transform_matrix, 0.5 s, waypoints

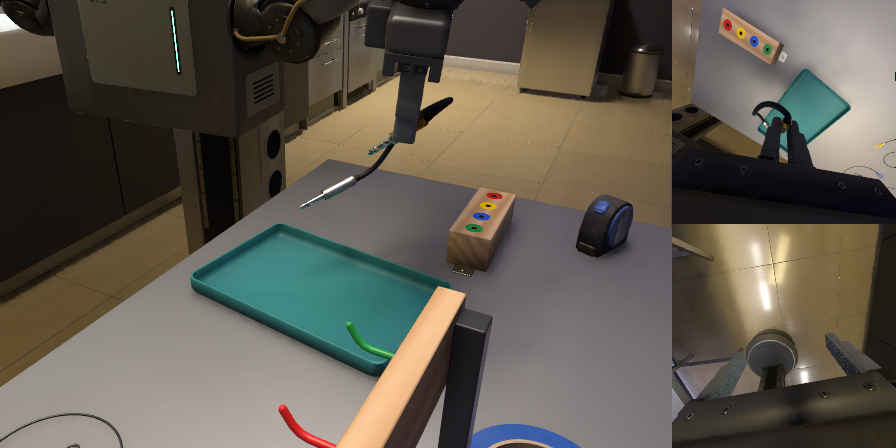R 553 -260 226, 0 0 -100, 0 -100 0, 110. L 380 519 197, -19 -12 -97, 96 18 -21, 11. Camera 895 656 370, -82 -33 -47, -38 93 1
right matrix: 1.000 0.000 0.001 0.553 0.000 -1.000 0.000 -0.260 0.001 0.000 -1.000 0.226; gripper: 0.110
left matrix: -0.199 0.961 -0.194 0.380 0.977 0.179 -0.118 0.519 -0.079 -0.213 -0.974 0.197; gripper: 0.011

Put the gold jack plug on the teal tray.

right matrix: 1.000 0.000 0.000 0.554 0.000 -1.000 0.000 -0.260 0.000 0.000 -1.000 0.226
left matrix: -0.001 1.000 -0.002 0.489 0.800 -0.001 -0.600 0.488 -0.600 -0.003 -0.800 0.168; gripper: 0.000
